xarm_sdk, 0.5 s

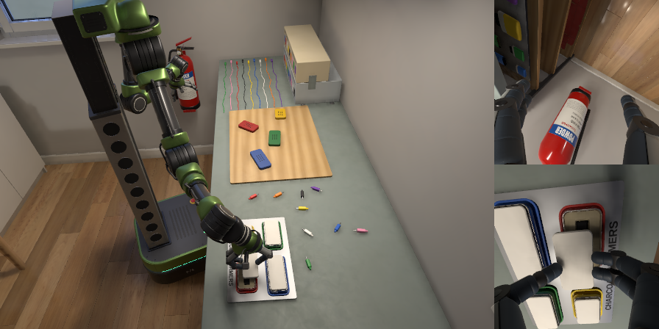R 189 -812 905, 1 0 -100, -94 34 -1, 37, tips 0 -27 129, 12 27 131, -12 27 131. L 281 427 865, 33 35 -88, -94 6 -33, 126, tips 0 75 145, 12 -74 147, -12 -74 147. Base. Camera 21 -1331 1813, 25 70 -67, 92 -38 -6
right.set_servo_cartesian([189.0, -812.2, 905.0, -179.4, 0.0, -110.1])
right.set_gripper_position(247)
right.move_thumb(0.0, -26.8, 129.0)
right.move_index(11.5, 26.9, 131.2)
right.move_middle(-11.5, 26.9, 131.1)
left.set_servo_cartesian([281.4, 426.6, 865.5, -159.2, 20.2, -86.3])
left.set_gripper_position(850)
left.move_thumb(0.0, 75.2, 145.4)
left.move_index(11.5, -74.1, 146.5)
left.move_middle(-11.5, -74.1, 146.5)
base.move(0.0, 0.0, 0.0)

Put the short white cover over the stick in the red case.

right.set_servo_cartesian([173.0, -824.0, 899.4, -180.1, -0.2, -110.5])
right.set_gripper_position(147)
right.move_thumb(0.0, -4.8, 116.0)
right.move_index(11.5, 7.9, 123.1)
right.move_middle(-11.5, 8.9, 123.0)
